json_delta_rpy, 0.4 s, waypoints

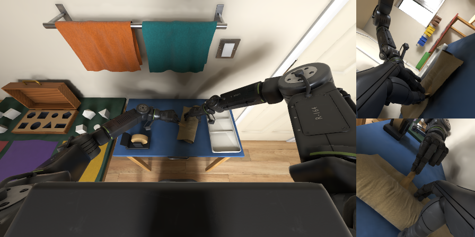R 493 -88 818, 0 0 -100, 27 96 0, 71, tips 13 -2 105, 20 82 105, 5 81 105, -8 34 56, -18 33 50. L 470 5 841, 13 -60 -79, 19 80 -57, 0, tips 14 -32 106, 21 -40 105, 6 -38 106, -8 -36 47, -18 -35 43. Base. Head 0 58. Camera 123 0 1437, 53 0 -85, 0 -100 0

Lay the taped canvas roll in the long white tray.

{"right": {"position": {"x": 0.1, "y": 0.0, "z": -4.0}, "rotation": {"roll": 0.0, "pitch": -0.1, "yaw": 0.0}, "grip": 0.90, "thumb": {"thumb_x": 0.1, "thumb_y": -0.9, "thumb_z": -0.5}, "index": {"index_x": 0.0, "index_y": 0.5, "index_z": 0.3}, "middle": {"middle_x": 0.1, "middle_y": 0.7, "middle_z": -0.1}, "ring": {"ring_x": 0.0, "ring_y": 0.0, "ring_z": 0.4}, "little": {"little_x": 0.4, "little_y": 0.1, "little_z": 0.1}}, "left": {"position": {"x": 0.1, "y": -0.8, "z": -0.4}, "thumb": {"thumb_x": -0.3, "thumb_y": -14.9, "thumb_z": -5.0}, "index": {"index_x": -2.3, "index_y": 5.3, "index_z": -2.1}, "middle": {"middle_x": -1.4, "middle_y": 5.6, "middle_z": -3.2}, "ring": {"ring_x": -0.1, "ring_y": 0.2, "ring_z": -0.3}, "little": {"little_x": 0.3, "little_y": 0.0, "little_z": 0.1}}, "base": {"forward": 0.1, "left": 0.1, "turn_left": 0.0}}
